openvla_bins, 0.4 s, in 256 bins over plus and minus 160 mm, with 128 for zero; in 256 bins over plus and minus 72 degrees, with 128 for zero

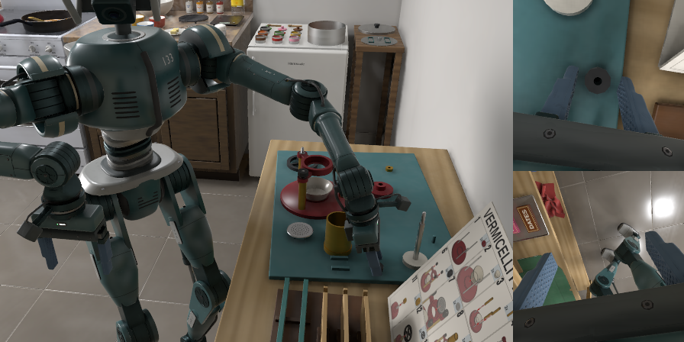R -325 171 897, 0 87 49, -99 -6 12, 96. L 266 203 1079, 32 85 42, -22 49 -84, 44. Base. Camera 1608, -1 -86 -50

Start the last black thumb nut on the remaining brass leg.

128 128 128 128 128 128 222 128 131 130 128 128 128 101 128 128 128
